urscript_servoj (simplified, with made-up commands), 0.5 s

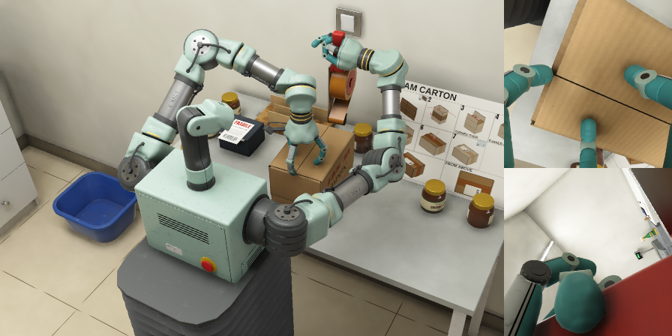R joints 81 18 -33 65 -78 82 -5, 605 -1 436, -1 100 5, -91 1 -42, 28, tips 0 0 136, -24 -14 89, 31 -21 69. L joints 131 -1 -109 99 -72 82 120, 368 -85 207, -2 0 -100, 51 86 -1, 74, tips 0 47 146, 40 -23 146, -36 -20 145. Torso joints 268. Base. Camera -830 -751 1380, 62 43 -65, 52 -85 -7
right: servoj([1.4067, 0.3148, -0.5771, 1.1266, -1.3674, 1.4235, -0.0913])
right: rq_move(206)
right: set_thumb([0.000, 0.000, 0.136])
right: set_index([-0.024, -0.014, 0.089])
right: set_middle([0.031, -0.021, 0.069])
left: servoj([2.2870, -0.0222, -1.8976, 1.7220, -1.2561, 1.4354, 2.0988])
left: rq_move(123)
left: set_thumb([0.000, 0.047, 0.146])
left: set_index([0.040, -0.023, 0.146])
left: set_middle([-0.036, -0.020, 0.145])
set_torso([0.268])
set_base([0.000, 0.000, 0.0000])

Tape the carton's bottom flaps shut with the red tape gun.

right: servoj([1.3983, 0.3028, -0.5868, 1.1136, -1.3717, 1.4103, -0.0849])
right: rq_move(232)
right: set_thumb([0.000, -0.001, 0.136])
right: set_index([0.012, 0.019, 0.023])
right: set_middle([-0.020, 0.002, 0.020])
left: servoj([2.2737, -0.0221, -1.9043, 1.7220, -1.2540, 1.4317, 2.1028])
left: rq_move(99)
left: set_thumb([0.000, 0.051, 0.146])
left: set_index([0.044, -0.025, 0.146])
left: set_middle([-0.044, -0.025, 0.147])
set_base([0.000, 0.000, -0.0004])
